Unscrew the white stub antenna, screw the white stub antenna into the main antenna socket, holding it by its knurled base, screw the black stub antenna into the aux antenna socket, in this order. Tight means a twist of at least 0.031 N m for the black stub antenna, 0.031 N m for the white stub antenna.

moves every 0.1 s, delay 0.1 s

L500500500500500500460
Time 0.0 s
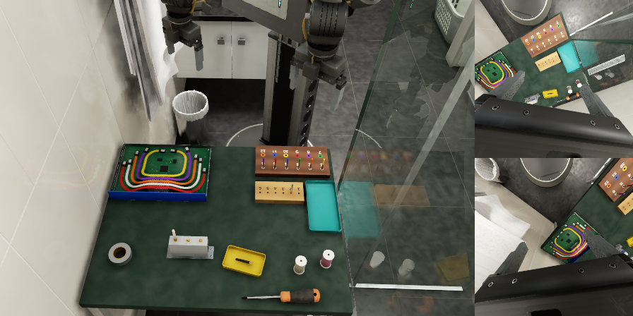C550 R461691504500600500575500434110e446584557 L547673443500600500575500434110e605589464

L495493504500503503460
L487483509499508508460
L479469517498515515460
L475455523497521520460
L477446529495524522460
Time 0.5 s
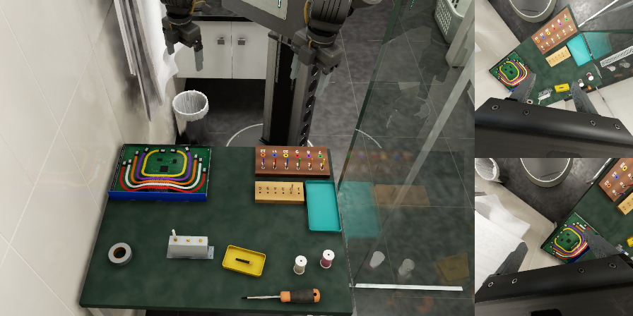C550 R461691503500600500575500434110e446585557 L539661448482598499560511421060e614589468

L481440533492526524466
L488437536489527525500
L496437537487527524500e542523513
L503441537486525522500
L509449535485522520500
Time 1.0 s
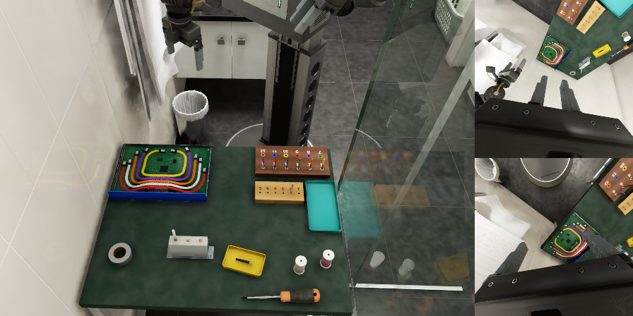C550 R461691503500600500575500434110e446585557 L535627468440580498509505401026e635598476

L510460530487518516500
L510471523489513512500
L507482514493508508500
hold
hold
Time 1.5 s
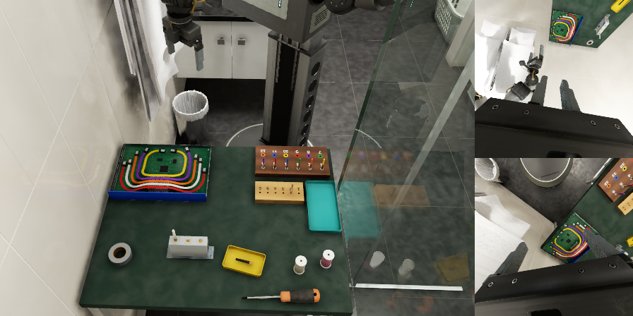C550 R461691504500600500575500434110e446585557 L539616477428569499493490401026e644606479

hold
hold
R500499500 L496494510498506500500
R501498500 L492487523495514501500
R502497499 L487480543492527502500
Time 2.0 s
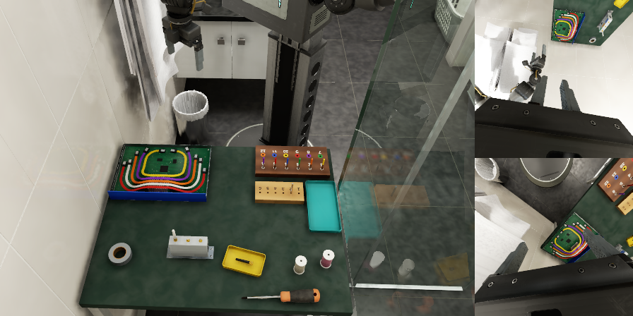C550 R461691503500600500575500434110e447584557 L537614481428569503484488402026e643604479

R502496499 L487477559489538503500
R502496498 L495478563488544506500
R502496498 L506482558489544509500
R503496497 L520486548489542514500e499521480
R504496497 L532489541489541518500
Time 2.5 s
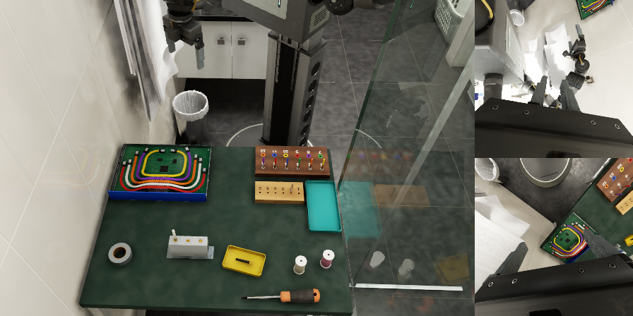C550 R462689502500600500575500434110e448584557 L537604510435565539428464441026e639604475

R504496497 L542494533489536522500
R504495497 L548498527490532525500
R503495498 L551503519491526530500
R503495498 L552507509494521533500
R503496498 L551512495500514535500
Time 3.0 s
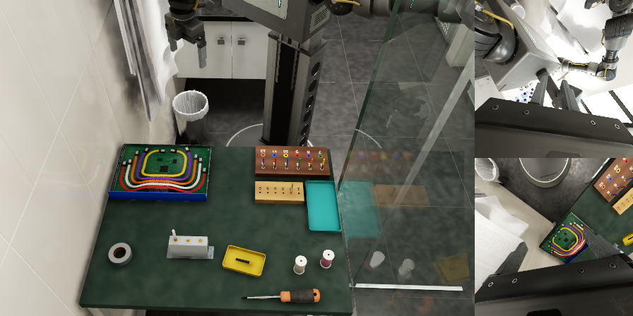C550 R464686501500600500575500434110e449583557 L560604522435544562437423488026e647635467

R503496497 L548514482507508536500
R503496497 L543516472512503535500e486626504
R502496497 L538517468515499533500
R502496499 L533520468516495530500
R502495499 L528524469517492526500
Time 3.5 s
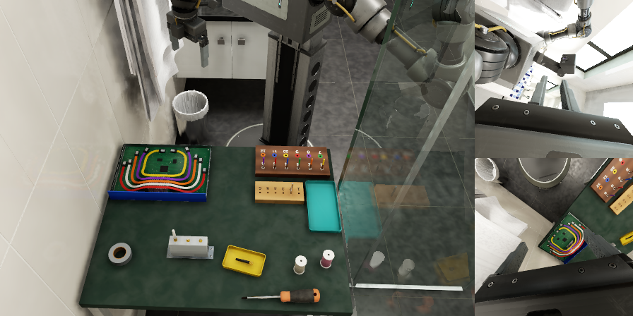C550 R465684499500600500575500434110e451582557 L582612508426487567492404473026e639695471

R502496499 L523530470518490521500
R502496498 L519535470520489517500
R503496498 L511539470522489512500
R503495498 L503542471524491508500
R502496498 L495541475523494505500
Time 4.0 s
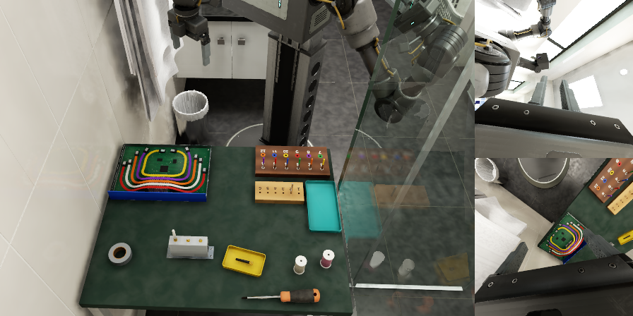C550 R467682498500600500575500434110e452582557 L590631492426445539526423442026e623730502

R502496498 L491537480520497503500
L491527486515499501500
R501499499 L494517491509499500500
L497508495504500500500
hold
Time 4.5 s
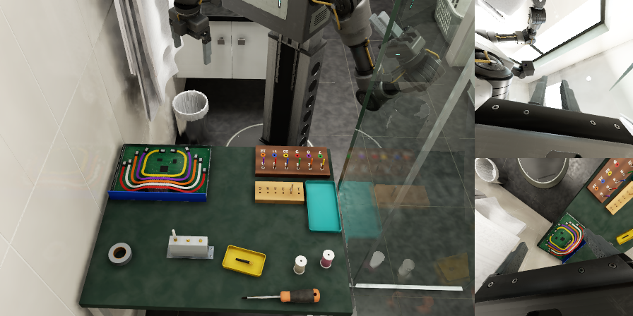C550 R467681498500600500575500434110e453582557 L587643486428435523530440426026e618737521

hold
hold
hold
L495508498504500500500
L488518494508502500500
L476533491514503500500
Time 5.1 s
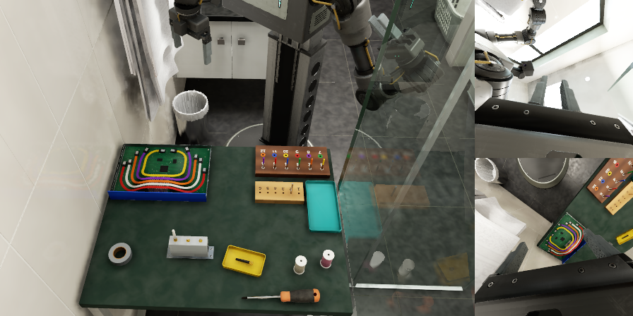C550 R467681498500600500575500434110e453582557 L586646485428434521530442424026e616738524

L467544489518503500500
L462547490518501500500
L460543491516499499500
L459538490513496498500
L459535488511494496500
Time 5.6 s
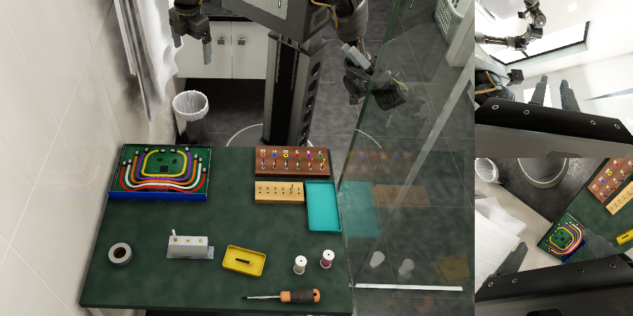C550 R467681498500600500575500434110e453582557 L566668479429430501530468410026e608741543

L459532485509491494500
L459530482507488492500
L460528479505486490500
L460527476503485488500e480505498
L462526473500484485500e480506492
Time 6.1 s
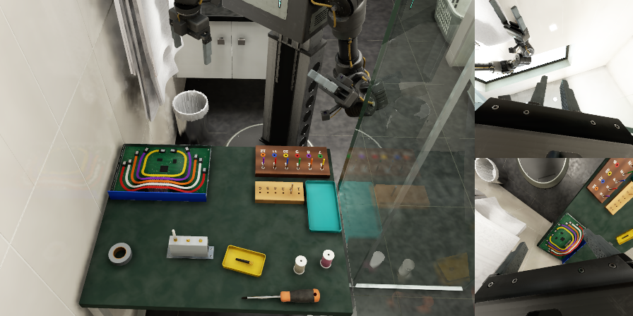C550 R467681498500600500575500434110e453582557 L547682471423439481542474413026e598743547

L465524471498483483500
L469521469497482481500
L471519468496481480500
L472516468494482479500
L472512468493482479500
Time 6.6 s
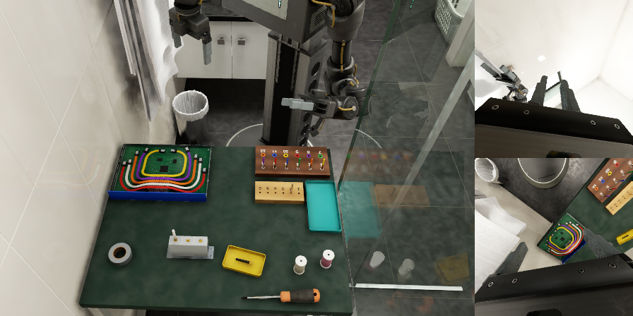C550 R467681498500600500575500434110e453582557 L530694455418461459556455431026e589745540

L471505465494483480500e466504474
L468498461495484482500e457503467
L461486453496485485500e445499455
L454473442497486489500e433491443
L450459429500487492500e426478428
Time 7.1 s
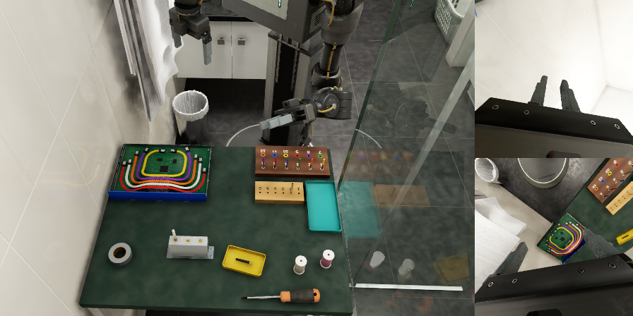C550 R468681498500600500575500434110e453582557 L510691431424482438555431453026e564745520

L449452420505489494500e425464422
L452464423512491493500e433456430
L455483432518494491500e445453444
L458504446525496489500
L460516457530497489500
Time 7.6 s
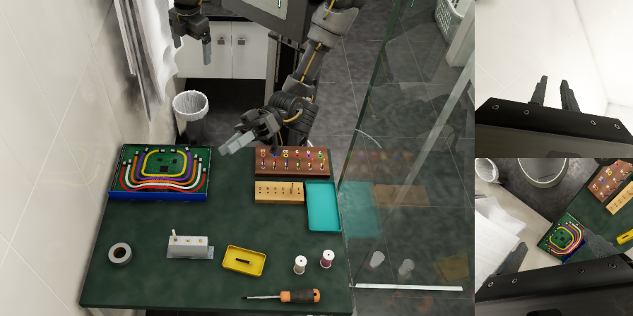C550 R467681498500600500575500434110e453581557 L488678398431503428552433447026e535725488

L463526467534498489500
L466530475536499489500
L472531485538499488500
L478529494538498487500
L484524504536499488500
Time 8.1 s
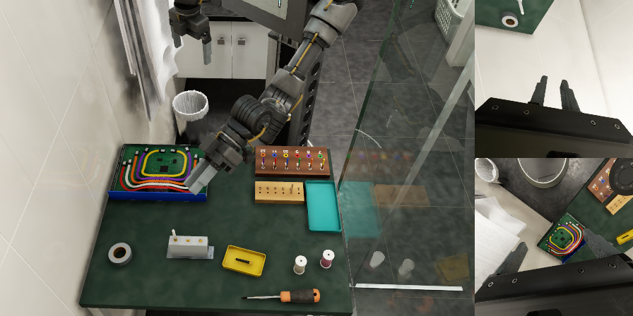C550 R467681498500600500575500434110e453581557 L470692384438557446543467416026e524703470

L489518510532500489500
L493511512523501492500
L497505509514501494500
L499502505507500497500
hold
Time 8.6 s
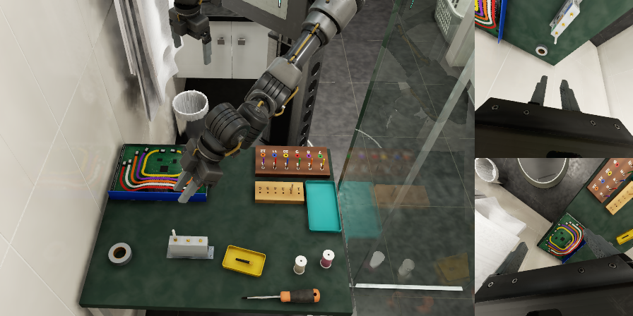C550 R467681498500600500575500434110e453581557 L466699388448582476540498408026e520689464

hold
hold
R500501500 L500501500
R500506500e501506501 L500506500e499507500
R500514500e501514501 L500514500e499514500
R500521501e500521500 L500521500e500521500
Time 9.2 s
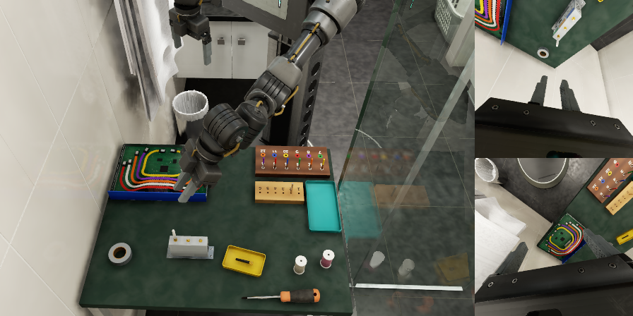C550 R467683498500600500575500434110e453584557 L466701388448582477540499409026e520692464

R500526500e499524498 L500526500e500524501
R500527500e499524498 L500527500e500524501
R500523500e500522499 L500523500e500522500
R500520500e500521501 L500520500e500520500
R500521501e500522500 L500521500e500522500
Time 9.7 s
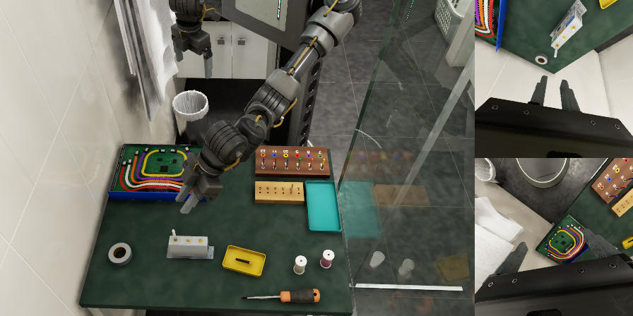C550 R467695498500600500575500434110e453596556 L466714388448582477540499408026e521704464

R500521500e500522501 L500521501e499522500
R500522500e500522500 L500523501e500522500
R500521500e500521500 L500522500e500521500
R500520500e500520500 L500520500e499520500
R500518501e500520501 L500517500e499519500
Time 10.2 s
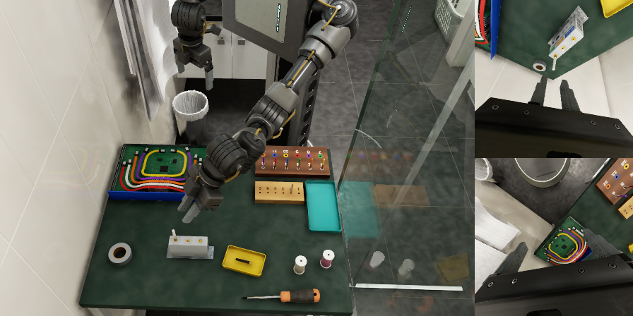C550 R467708498500600500575500434110e453607556 L466726388448582477540499409026e521715464

R500514501e501518503 L500513500e498517499
R500507500e501511503 L500507500
R500502500e501504501
hold
hold
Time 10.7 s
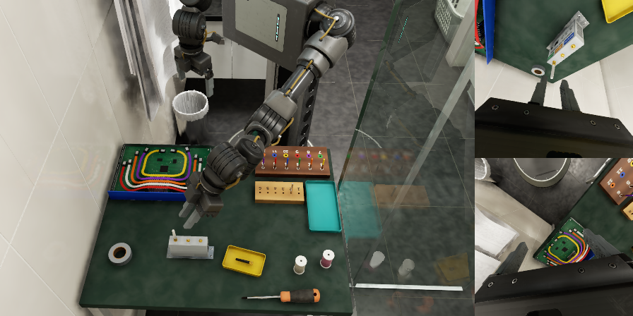C550 R467711498500600500575500434110e453612557 L466730388448582476540499408026e520720464

hold
hold
L494513498501509500496
L489525496502517499500
L486529495501520499500
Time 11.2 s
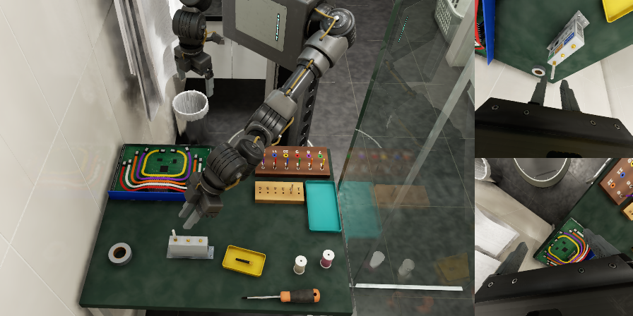C550 R467711498500600500575500434110e453612557 L464733388447583481533500406026e521717462

L487526495500518499500
L489521497500515500500
L492516498500512500500
L492513499500511500500
L492511500499509500500
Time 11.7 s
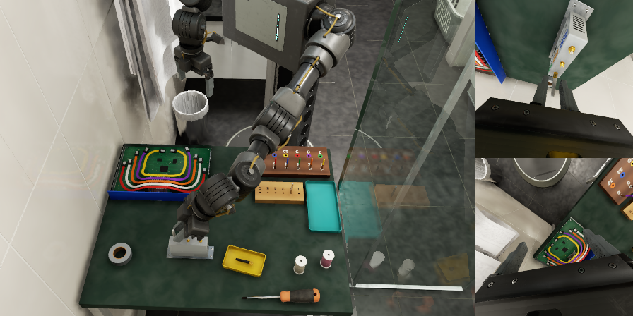C550 R467711498500600500575500434110e453612557 L458745386445584498506501400022e527703452

L496507500499505500500
hold
hold
hold
hold
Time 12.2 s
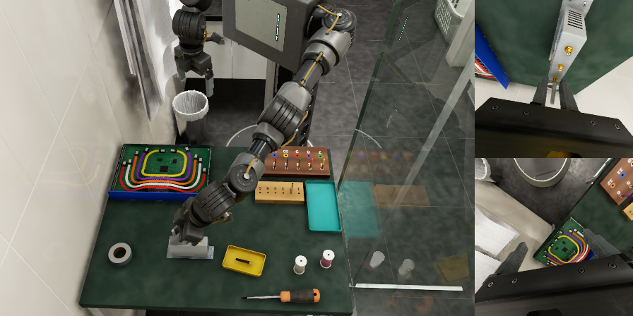C550 R467711498500600500575500434110e453612557 L457747386445584501499500400022e529698450

L500501499500500500478
L499502499500499500500
hold
hold
hold
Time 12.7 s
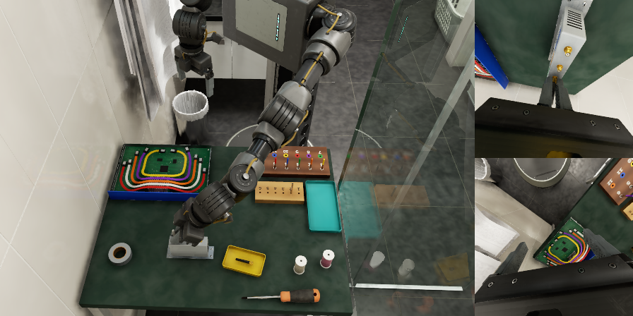C550 R467711498500600500575500434110e453612557 L457748385445584500500500400008e529698450

L499501500500499500500
L500501500500493500500
L500501500500487500500
L500501500500484500500
L499500500500482500500
L499500500500481501500
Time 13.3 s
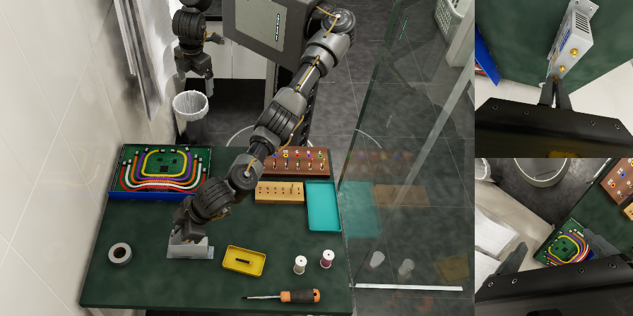C550 R467711498500600500575500434110e453612557 L457748385446584490518500402008e525712456

L499500500500480501500
L499500500500479501500
L499500500501478500500
L500501500501478501500
L500501500500477501500
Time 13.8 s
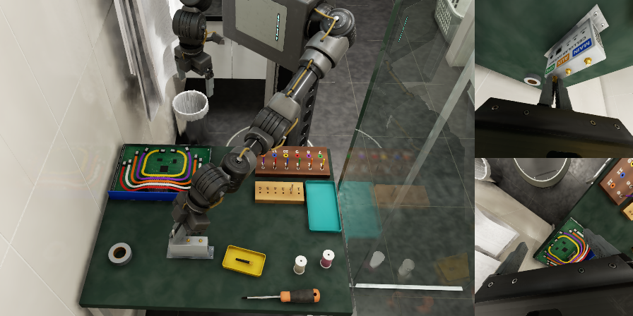C550 R467711498500600500575500434110e453612557 L457748385454584471553500415008e523723463

L500501500500477500500
L500501500501477500500
L501501499501477501500
L501501499501476501500
L501501499501476501500
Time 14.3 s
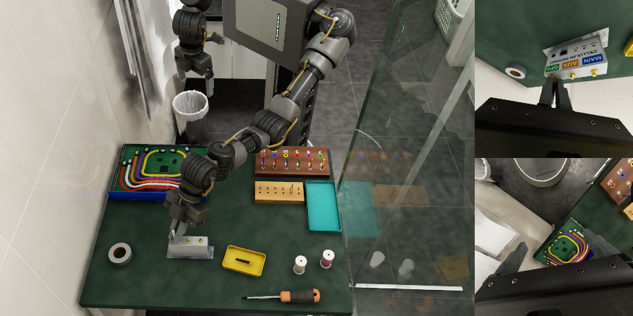C550 R467711498500600500575500434110e453612557 L457748384469584455582500443008e523725464

L501501499501477500500
L501500499501478500500
L501500500500478501500
L501500500500478501500
L501500500501480501500e480474505
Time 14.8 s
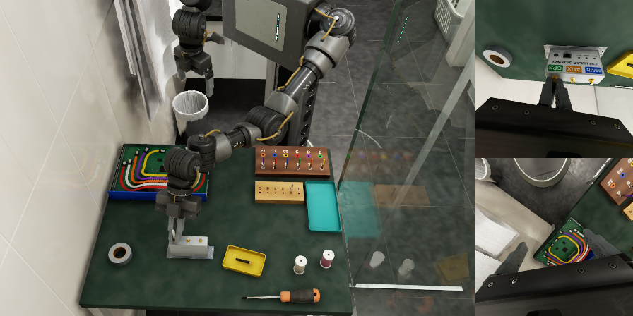C550 R467711498500600500575500434110e453612557 L458748384490583446598500481008e518717464

L501501500501481501500
L501501501500482500500
L501501500500483500500
L500501500501486500500e485463505
L500501501501491500500
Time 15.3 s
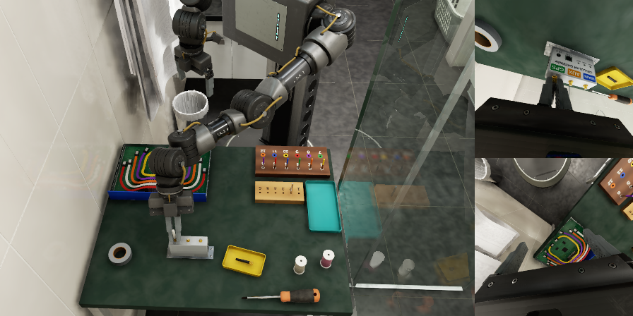C550 R467711498500600500575500434110e453612557 L458748384507583445599500513008e508700467

hold
L500501500
hold
R500500500
hold
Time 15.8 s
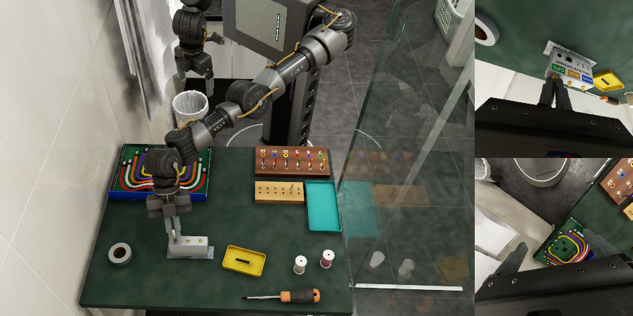C550 R467711498500600500575500434110e453612557 L458748384510584446598500518008e507697468

L500501500501500500512
hold
hold
hold
hold
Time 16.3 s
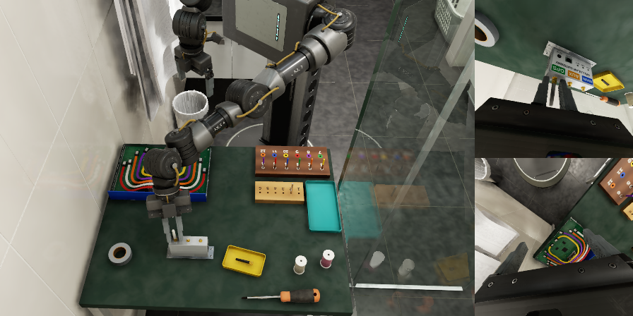C550 R467711498500600500575500434110e453612557 L458748384510584447598500518020e507696467

hold
L500498500499505500500
L501499500500514500500
L502500501500521500500
L502500499500527500500
L500500499500532500500
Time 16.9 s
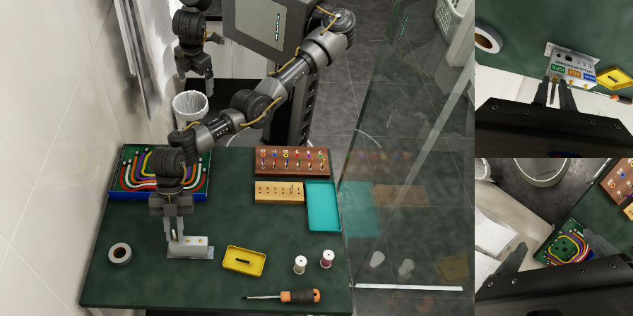C550 R467711498500600500575500434110e453612557 L458747384498584446600500497020e515713466

L500499499500536500500
L499500500499538500500
L498501501499539501500
L497501502500540501500
L497500503500540500500
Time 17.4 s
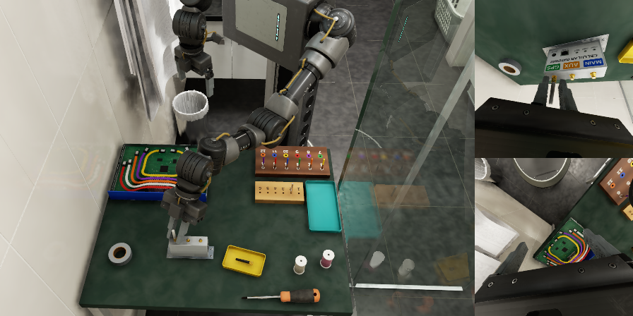C550 R467711498500600500575500434110e453612557 L457748384465584458577500436020e522725466

L497499503500539500500
L499499503500538500500
L500499503500535501500
L501500501500530501500
L500500499500525500500
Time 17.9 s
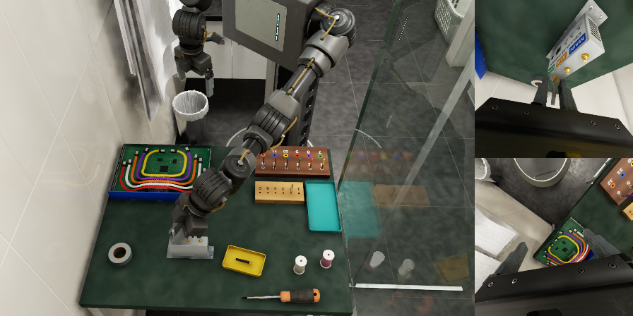C550 R467711498500600500575500434110e453612557 L456748386446583491516500401020e524711457

L501500499500518500500
hold
hold
hold
hold
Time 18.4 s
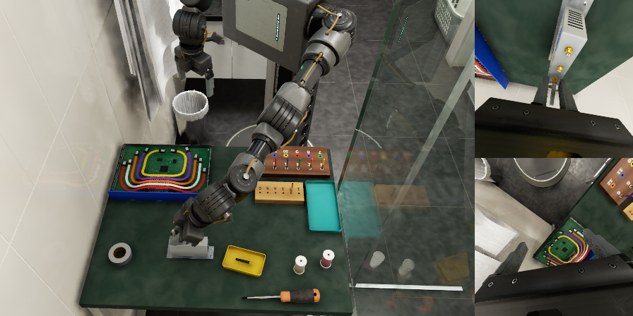C550 R467711498500600500575500434110e453612557 L457748385445583500500500400020e528699450

L500500500500500500480
hold
hold
hold
hold
hold
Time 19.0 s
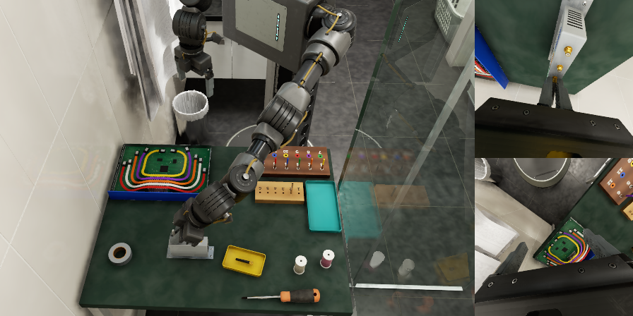C550 R467711498500600500575500434110e453612557 L457748385445583500500500400008e528699450

L500500500500499500500
L500500500500492500500e492525511
L501500500500485500500
L500499500500480500500
L500499500500477500500
L500499500500476500500
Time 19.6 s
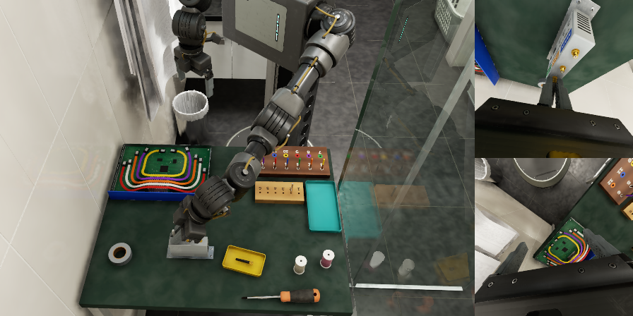C550 R467711498500600500575500434110e453612557 L457748385447584488522500402008e523715459

L500499500501475500500
L500499500501474501500
L500500500500473501500
L501500500500473501500
L501500500501472501500
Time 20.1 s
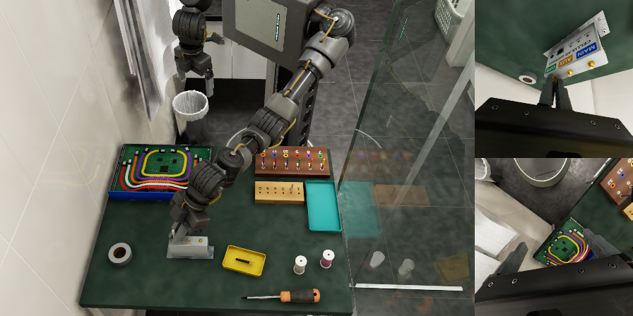C550 R467711498500600500575500434110e453612557 L457748384458584465564499423008e522725465

L502500500501472501500
L502500500501472500500
L502500500501473500500
L502499500501473501500
L502499500500473501500
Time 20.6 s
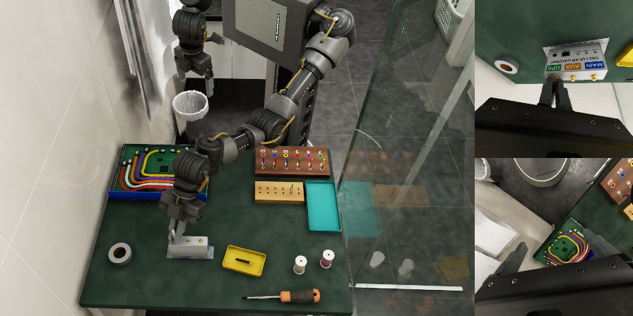C550 R467711498500600500575500434110e453612557 L457748384480584449593499462008e520721465

L502499500500474500500
L502499500501475500500
L502499501501477501500
L501499501500479501500
L500500501500483500500
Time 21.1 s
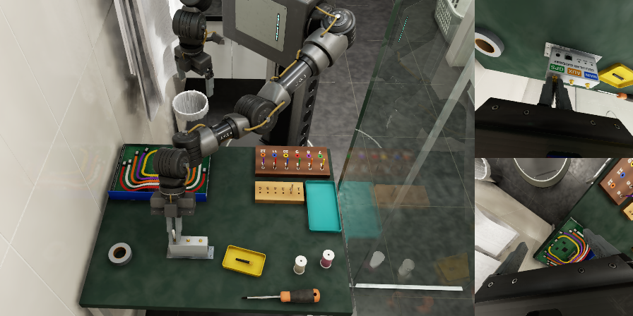C550 R467711498500600500575500434110e453612557 L458748384503584445600500505008e510704467

L500500501500489500500
hold
L500500501501499500500
hold
hold
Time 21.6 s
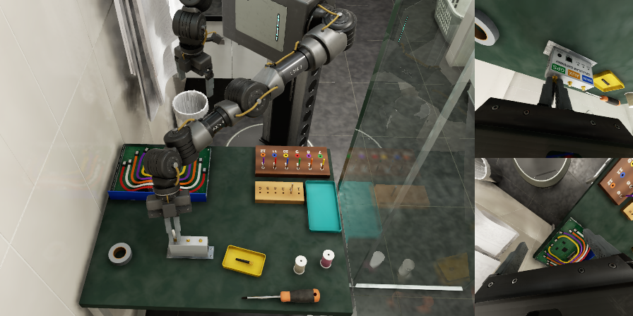C550 R467711498500600500575500434110e453612557 L458748384510584446598500518008e507695468

L501500501500500500512
hold
L500500501
hold
hold
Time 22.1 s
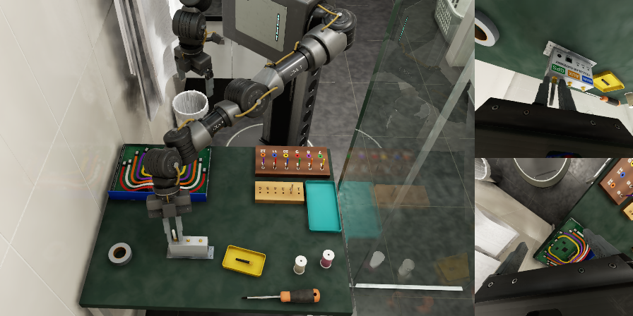C550 R467711498500600500575500434110e453612557 L458748384510584446598500518020e506695468

hold
L500499499500505500500
L500499500500512500500e507528499
L501499501500517500500
L502500500500522500500
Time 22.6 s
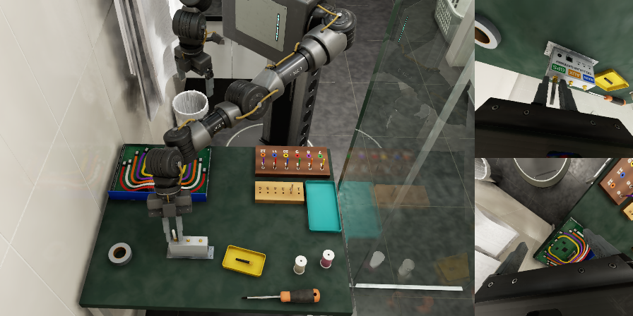C550 R467711498500600500575500434110e453612557 L458747384504584446600500507020e509705468

L501500499500529500500
L500500498500535500500
L499500499500538500500
L498500501500539500500
L498500502499539500500
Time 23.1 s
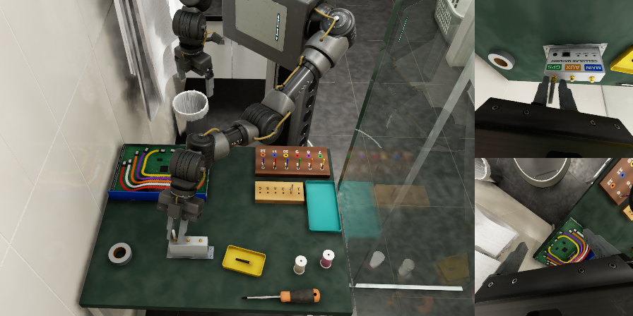C550 R467711498500600500575500434110e453612557 L457747384471584455584500446020e520723466

L497500502499540501500
L497500503500540501500
L497499503500539500500
L499499504500537500500
L500499503500533500500
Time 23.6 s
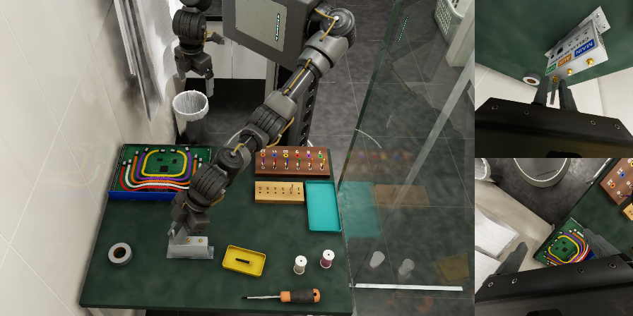C550 R467711498500600500575500434110e453612557 L456748385449584480536500407020e521716461

L501500500500527501500
L501501498501520501500
L502500499501511500500e511468483
hold
hold
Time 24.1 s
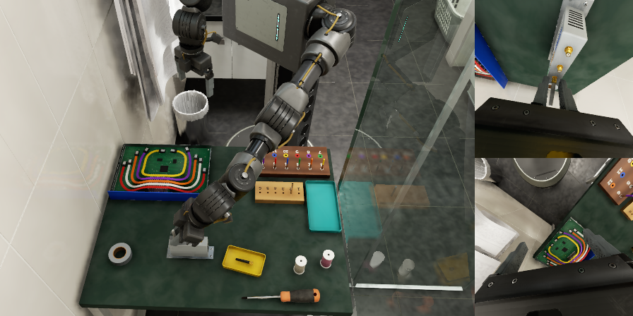C550 R468711498500600500575500434110e453612557 L457748385445584501500501400020e527700452

L499500500
hold
hold
L501499500500500500480
hold
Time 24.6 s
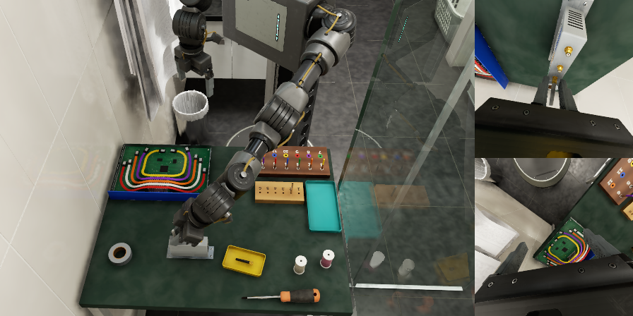C550 R467711498500600500575500434110e453612557 L457748385445584500500501400020e527700452

hold
hold
hold
L500500500500494500500
L500500500500487500500
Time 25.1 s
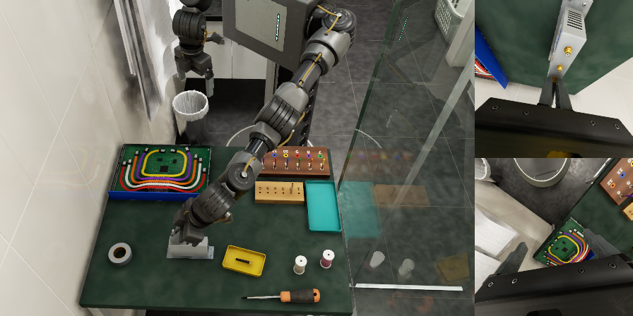C550 R467711498500600500575500434110e453612557 L457748385445584500501501400008e526703453

L500499500499481500500
L500499500499478500500
L499499500500476501500
L499499500501475501500
L500499500500474501500
